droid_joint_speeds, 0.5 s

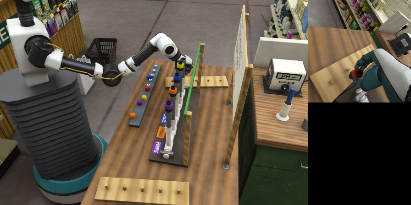R joints 63 18 66 17 -87 -7, 682 -381 88, 0 0 -100, 100 -1 0, 21, tips 14 27 124, 25 63 126, 6 63 125, -10 40 61, -21 40 55. Torso joints 267. Base. Camera 31 -1376 906, 33 68 -65, 89 -46 -3

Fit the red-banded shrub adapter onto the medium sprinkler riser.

[0.41, 0.03, -0.06, -0.03, -0.36, -0.03, 0.94, 0.000, 0.003, -0.002, -0.001, -0.002, -0.002, 0.000, -0.002, 0.000, 0.000, 0.002, -0.006, -0.002, 0.001, -0.005, 0.000, 0.000, 0.000, 0.000]
